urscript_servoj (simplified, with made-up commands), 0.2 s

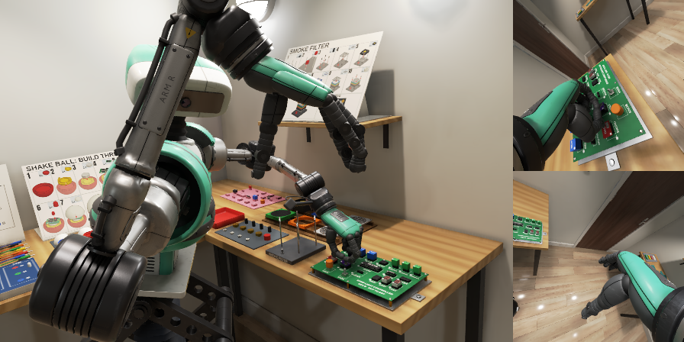R joints -23 80 97 117 99 -115 18, 297 -434 384, 0 -1 -100, 100 0 0, 96, tips 15 -12 123, 21 106 124, 4 106 125, -13 107 122, -28 104 102. L joints 87 43 -92 118 55 -47 32, 459 -13 30, 5 -7 -100, -60 79 -8, 0, tips 18 -39 101, 20 -52 104, 7 -45 63, -10 -43 56, -22 -42 51. Torso joints 194. Base. Camera 216 -901 486, 4 98 -21, 99 -6 -9
right: servoj([-0.4031, 1.3970, 1.6988, 2.0375, 1.7256, -2.0051, 0.3158])
right: rq_move(0)
right: set_thumb([0.015, -0.012, 0.123])
right: set_index([0.021, 0.106, 0.124])
right: set_middle([0.004, 0.106, 0.125])
right: set_ring([-0.013, 0.107, 0.122])
right: set_little([-0.028, 0.104, 0.102])
left: servoj([1.5206, 0.7546, -1.6020, 2.0601, 0.9635, -0.8275, 0.5558])
left: rq_move(255)
left: set_thumb([0.018, -0.039, 0.101])
left: set_index([0.020, -0.052, 0.104])
left: set_middle([0.007, -0.045, 0.063])
left: set_ring([-0.010, -0.043, 0.056])
left: set_little([-0.022, -0.042, 0.051])
set_torso([0.194])
set_base([0.000, 0.000, 0.0000])

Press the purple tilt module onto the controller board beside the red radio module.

right: servoj([-0.4017, 1.3982, 1.7006, 2.0361, 1.7264, -2.0071, 0.3159])
left: servoj([1.5351, 0.7478, -1.5893, 2.0461, 1.0365, -0.8399, 0.5246])
left: set_thumb([0.018, -0.034, 0.106])
left: set_index([0.018, -0.059, 0.107])
left: set_middle([0.007, -0.044, 0.068])
left: set_ring([-0.010, -0.041, 0.060])
left: set_little([-0.021, -0.040, 0.055])
set_base([0.000, 0.000, 0.0001])
